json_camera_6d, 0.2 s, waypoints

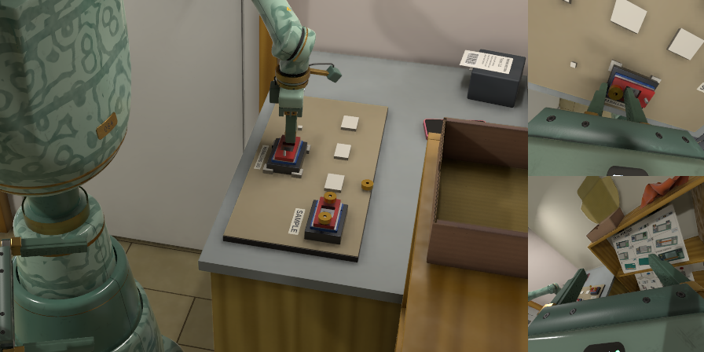R -209 133 942, 97 -6 24, 17 86 -49, 110. L 57 -93 1744, 0 79 61, -8 61 -79, 31. Base. Camera 1071, 1 -79 -62
{"right": {"position": [-0.209, 0.133, 0.942], "rotation": [0.178, -0.512, -0.840, 0.169, 0.857, -0.487], "gripper": 0.110}, "left": {"position": [0.057, -0.093, 1.744], "rotation": [0.997, 0.052, -0.063, -0.081, 0.612, -0.787], "gripper": 0.031}, "base": [0.000, 0.000, 0.000]}

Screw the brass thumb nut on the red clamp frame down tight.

{"right": {"position": [-0.209, 0.133, 0.942], "rotation": [0.178, -0.513, -0.840, 0.169, 0.857, -0.487], "gripper": 0.110}, "left": {"position": [0.056, -0.093, 1.744], "rotation": [0.915, -0.248, 0.319, 0.404, 0.564, -0.720], "gripper": 0.031}, "base": [0.000, 0.000, 0.000]}
